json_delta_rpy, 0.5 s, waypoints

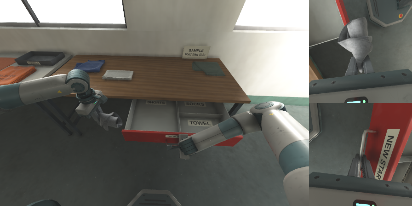R 471 -155 678, 39 -2 -92, 92 -2 39, 12. L 479 297 937, 1 0 -100, -99 16 -1, 15. Base. Head 2 46. Camera 137 4 1447, 69 2 -72, 4 -100 0

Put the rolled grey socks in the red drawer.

{"right": {"position": {"x": -14.6, "y": 2.1, "z": -2.6}, "rotation": {"roll": 0.9, "pitch": 1.5, "yaw": -0.5}, "grip": 0.00}, "left": {"position": {"x": 0.0, "y": 0.1, "z": 0.1}, "grip": 0.08}, "base": {"forward": 0.1, "left": 0.0, "turn_left": 0.0}, "head": {"pan": 0.2, "tilt": 0.0}}
